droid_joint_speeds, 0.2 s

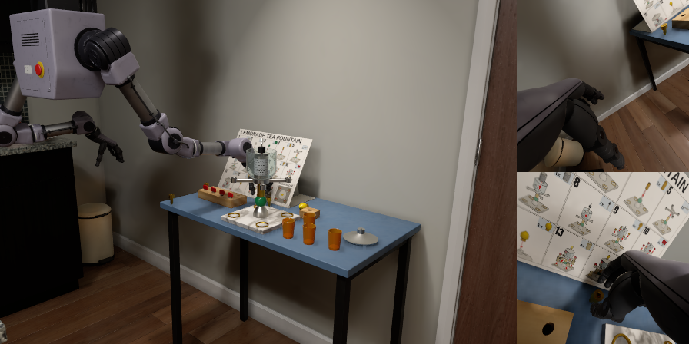R joints 28 1 54 -9 -47 21, 638 -297 56, 1 5 -100, 96 -28 -1, 38, tips 15 20 125, 23 73 125, 5 74 126, -11 40 66, -27 38 59. L joints -27 24 126 12 -60 16, 346 344 127, 0 0 -100, -100 0 0, 96, tips 15 12 123, 26 -105 124, 5 -106 125, -16 -106 122, -40 -102 103. Torso joints 618. Base. Camera -673 -1414 562, 74 63 -24, 65 -76 1

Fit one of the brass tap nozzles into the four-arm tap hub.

[0.04, 0.00, -0.28, -0.05, 0.24, 0.07, 0.60, 0.000, 0.000, 0.000, 0.000, 0.000, 0.000, 0.000, 0.000, 0.000, 0.000, 0.000, 0.000, 0.000, 0.000, 0.000, 0.00, 0.00, 0.00, 0.00, 0.00, 0.00, 0.00, 0.000, 0.000, 0.000, 0.000, 0.000, 0.000, 0.000, 0.000, 0.000, 0.000, 0.000, 0.000, 0.000, 0.000, 0.000, 0.000, 0.000, 0.000, 0.00]
